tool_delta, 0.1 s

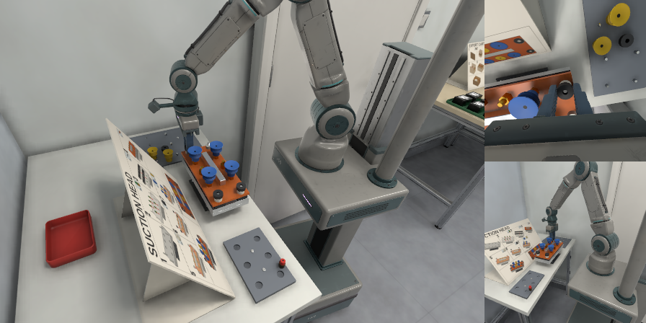R -134 512 694, 0 100 0, -36 0 93, 26. Base. Camera 621, 4 63 78, 100 -7 0

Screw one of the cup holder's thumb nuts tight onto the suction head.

R499501500500500561474 B500500500
